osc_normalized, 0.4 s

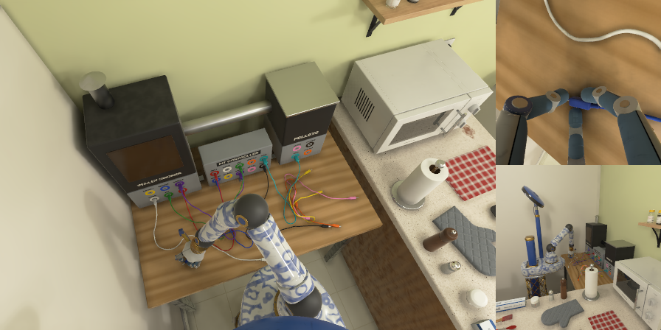R 377 338 18, 4 41 -91, -8 -91 -42, 21, tips 0 -22 146, 16 3 147, -16 5 148. Base. Camera 9 180 1335, 47 -15 -87, -32 -95 -1

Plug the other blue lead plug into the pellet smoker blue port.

[-0.001, -0.006, 0.011, 0.000, 0.000, 0.000, 0.66, 0.000, 0.010, 0.000, 0.007, 0.035, -0.002, -0.004, 0.026, -0.008, 0.000, 0.000, 0.000]
